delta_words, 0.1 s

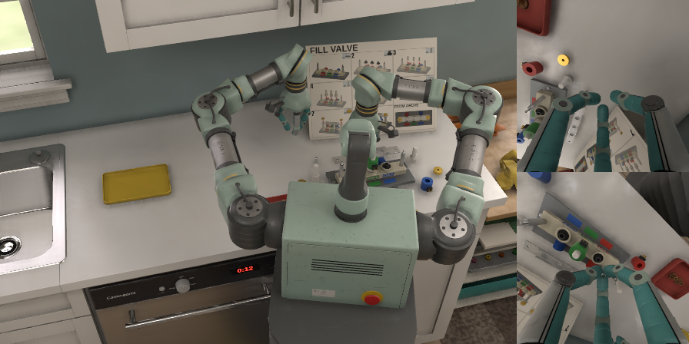R 272 1175 1314, 0 100 0, -94 0 -34, 3, tips 0 -9 146, 9 5 146, -8 4 146. L 87 1178 1428, 0 100 -1, -90 0 43, 15, tips 0 21 145, 11 -6 145, -11 -6 145. Base. Camera 1312, -1 69 73, 100 2 0

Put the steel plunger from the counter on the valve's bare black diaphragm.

R left 3 tipaway 0 close 3t499508496i490494494m511493494 L left 3 tipaway 0 close 11t500493498i494503497m506503497 B502485510
